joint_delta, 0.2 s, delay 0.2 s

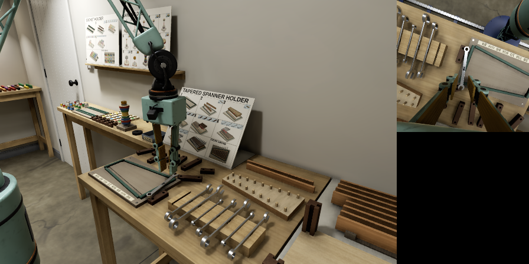R joints 36 26 125 0 29 -48, 509 -347 82, 0 0 -100, -21 98 0, 32. Torso joints 86. Base. Camera 12 -930 481, 70 62 -34, 66 -75 -1

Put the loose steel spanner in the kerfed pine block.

R500523508500470500492 B500500500
